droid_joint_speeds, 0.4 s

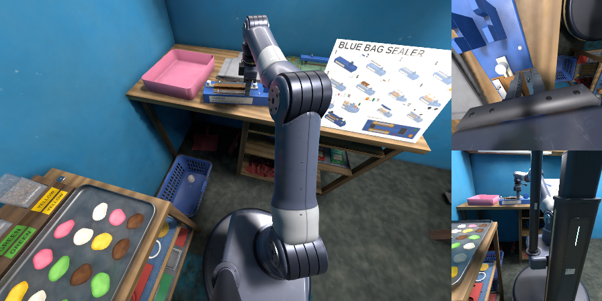R joints -22 48 35 -1 95 -77, 624 222 853, 1 0 -100, -99 -16 -1, 22. Torso joints 255. Base. Head 14 56. Camera 30 171 1270, 53 14 -84, 24 -97 0

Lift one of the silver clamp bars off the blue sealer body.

[0.00, 0.01, -0.02, 0.00, 0.01, 0.00, 1.00, 0.000, 0.000, 0.000, 0.000, 0.00, 0.00]
